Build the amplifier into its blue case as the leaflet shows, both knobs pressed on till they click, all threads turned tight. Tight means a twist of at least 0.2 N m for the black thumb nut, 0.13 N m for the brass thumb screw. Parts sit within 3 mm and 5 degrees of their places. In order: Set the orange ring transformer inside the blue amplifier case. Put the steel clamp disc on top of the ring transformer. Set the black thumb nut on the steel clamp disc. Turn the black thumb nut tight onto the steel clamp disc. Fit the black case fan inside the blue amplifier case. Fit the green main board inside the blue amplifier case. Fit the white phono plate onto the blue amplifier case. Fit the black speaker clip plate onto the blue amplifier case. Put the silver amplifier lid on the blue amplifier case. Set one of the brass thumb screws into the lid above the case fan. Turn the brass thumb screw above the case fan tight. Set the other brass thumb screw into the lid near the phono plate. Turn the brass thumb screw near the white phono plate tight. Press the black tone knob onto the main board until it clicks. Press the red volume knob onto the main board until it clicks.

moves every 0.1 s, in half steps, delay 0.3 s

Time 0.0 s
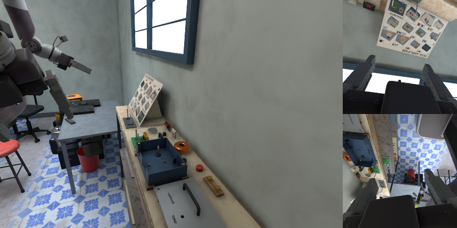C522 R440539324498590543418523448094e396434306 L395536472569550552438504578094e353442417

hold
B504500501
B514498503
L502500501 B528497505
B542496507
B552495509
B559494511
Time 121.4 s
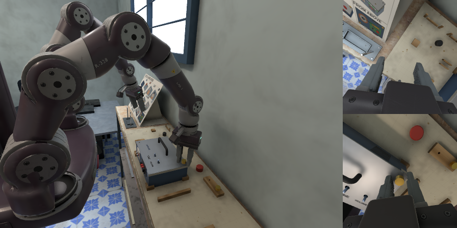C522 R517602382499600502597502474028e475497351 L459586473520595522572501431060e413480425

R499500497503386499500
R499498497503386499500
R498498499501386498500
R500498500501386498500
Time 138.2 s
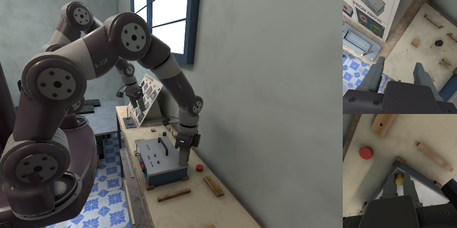C522 R516602382498600501454500411016e475497351 L459586473520595522572501431060e413480425

R501500498497616501500
R501500498497614501500
R501498498499614502500
R501498498500606500511
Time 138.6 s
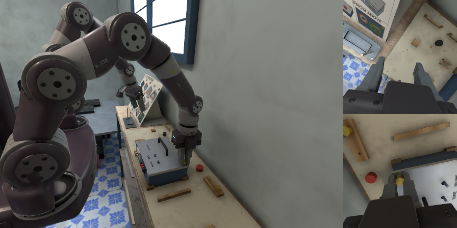C522 R516602382499600501403499475016e475497351 L459586473520595522572501431060e413480425

R501498498500568500500
R499500497500526500500
hold
R496498499500492500500
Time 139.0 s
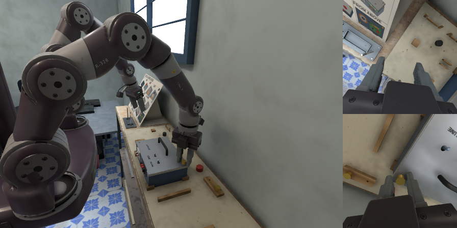C522 R517602382499600502410498544028e475497351 L459586473520595522572501431060e413480425

R496498499500454500500
R499498497501412498500
R499498497501390498500
R499498497501386498500
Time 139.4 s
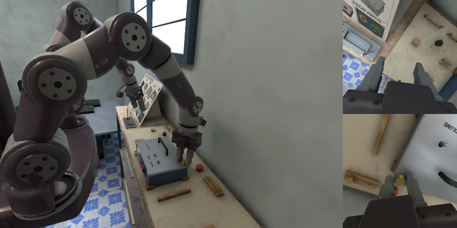C522 R517603382499600502413498549027e475497351 L459586473520595522572501431060e413480425

R498498499503384499500
R498500499503384499500
R499500497503386499500
R499498497501386498500
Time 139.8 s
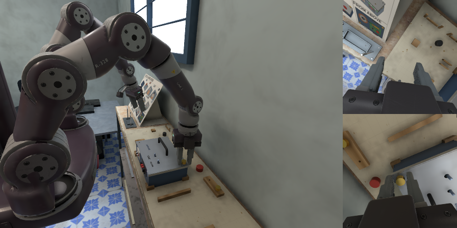C522 R517602382499600501404499473027e475497351 L459586473520595522572501431060e413480425

R499498497501386498500
R498498499501386498500
R498498499503386499500
R498498499503386499500
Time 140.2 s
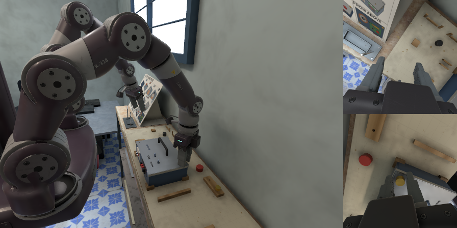C522 R517603382499600501446501416027e475497351 L459586473520595522572501431060e413480425

R499498497501386498500
R501498498501386498500
R500498500501386498500
R498500499501386498500
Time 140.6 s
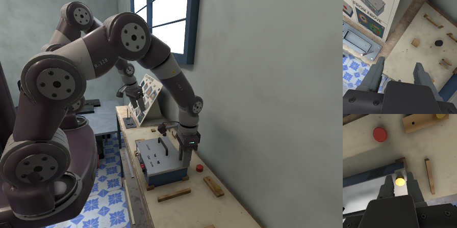C522 R517603382499600502536502407027e475497351 L459586473520595522572501431060e413480425

R497500497501386498500
R499498497503386499500
R499498497503386499500
R499498497501384498500
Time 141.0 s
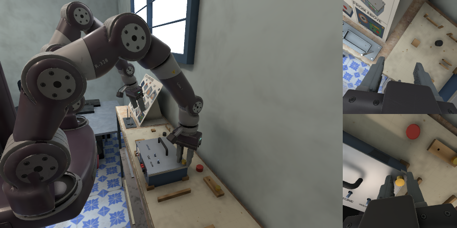C522 R517603382499600501593502464027e475497351 L459586473520595522572501431060e413480425

R498498499501386498500
R498498499501386498500
R498498499503386499500
R499498497503384499500
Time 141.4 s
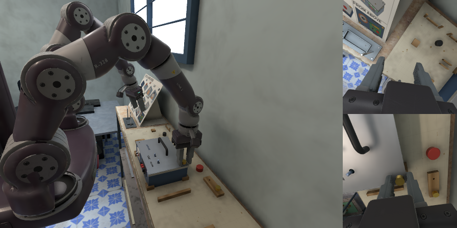C522 R517603382499600501593501536027e475497351 L459586473520595522572501431060e413480425

R501498498503386499500
R501498498503394499500
R498498499501432498500
R498498499501474498500
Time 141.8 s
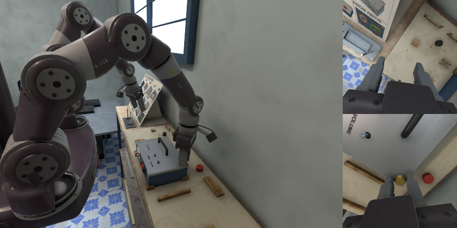C522 R517603382498600501526499597027e475497351 L459586473520595522572501431060e413480425

hold
R499500497500500500472
hold
hold
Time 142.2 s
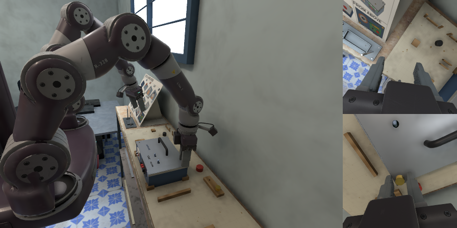C522 R517602382499600501486499599027e475497351 L459586473520595522572501431060e413480425

hold
R499498497500508500500
R499498497500548500500
R499498497500590500500
R499498497499610502500
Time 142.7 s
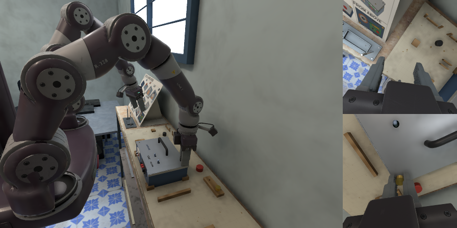C522 R517603382499600501486499599016e475497351 L459586473520595522572501431060e413480425

R498498499499612502500
R498498499497614501500
R498498499497614501500
R498498499499614504500
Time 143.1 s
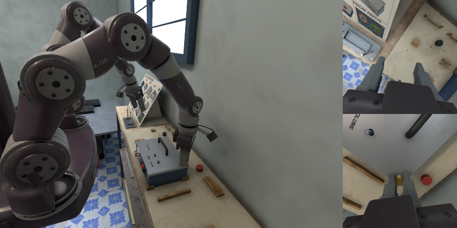C522 R517603382499600502538499592016e475497351 L459586473520595522572501431060e413480425

R500498500499614502500
R500498500499614502500
R500498500499614502500
R500498500499616502500
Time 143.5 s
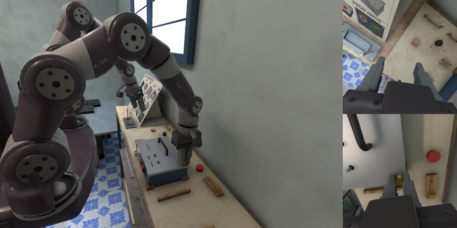C522 R517603382499600501594500534016e475497351 L459586473520595523572501431060e413480425

R500498500499616502500
R500498500499614502500
R500498500499614502500
R501498498499614502500
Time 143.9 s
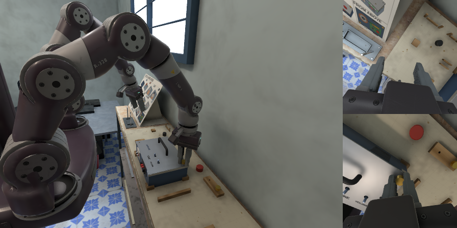C522 R516603382499600501593501463016e475497351 L459586473520595523572501431060e413480425

R501498498499606502500
R501498498500568500500
R501498498500526500500
hold
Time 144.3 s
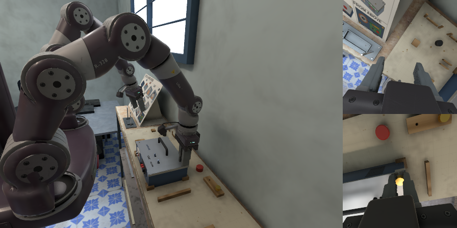C522 R516603382499600501525501403016e475497351 L459586473520595522572501431060e413480425

hold
R501498498500518500500
R501498498500536500500
R501498498500544500500
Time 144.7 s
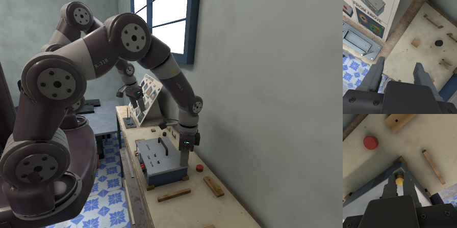C522 R516603382499600501494501400016e475497351 L459586473520595522572501431060e413480425

R501498498500546500500
R501498498500546500500
R501498498500546500500
R501498498500546500500
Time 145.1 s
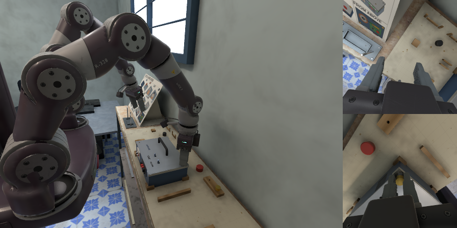C522 R516603382499600501473501404016e475497351 L459586473520595522572501431060e413480425

R501498498499546502500
R501498498499546502500
R501498498500546500500
R501498498498546499500
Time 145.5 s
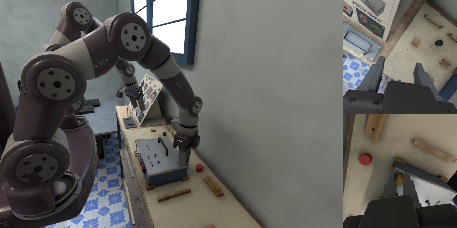C522 R516603382499600501443501418016e475497351 L459586473520595522572501431060e413480425

R501498498498546499500
R501498498500546500500
R501498498500546500500
R501498498500534500500
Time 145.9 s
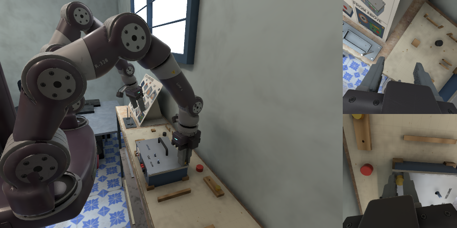C522 R516603382498600501419500442016e475497351 L459586473520595522572501431060e413480425

R501498498500522500500
R501498498500518500500
R501498498500516500500
R499498497500500500500
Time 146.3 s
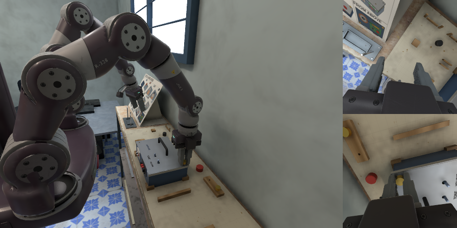C522 R516603382499600502405499469016e475497351 L459586473520595522572501431060e413480425

hold
hold
hold
hold
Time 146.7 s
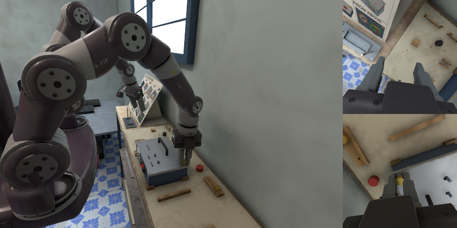C522 R516603382499600502403499477016e475497351 L459586473520595522572501431060e413480425

R499498497500524500500
R499498497500550500500
R498498499499558502500
R498498499499552502512
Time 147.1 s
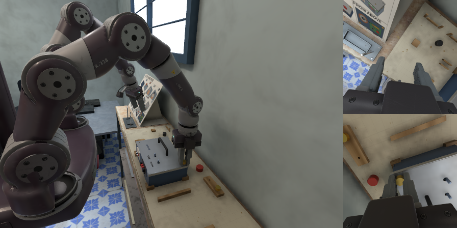C522 R516603382499600502403499476016e475497351 L459586473520595522572501431060e413480425

R498498499500532500500
hold
R499500497500502500500
R499496497
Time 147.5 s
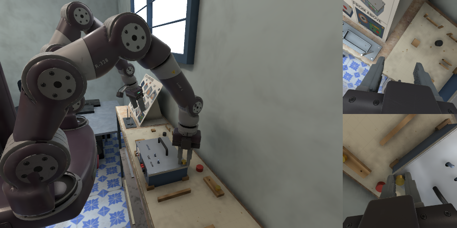C522 R517603382499600502401499510021e475497351 L459586473520595522572501431060e413480425

R501474498501498498500
R504454495501490496500
R518460489504462489500
R537478483507434479503
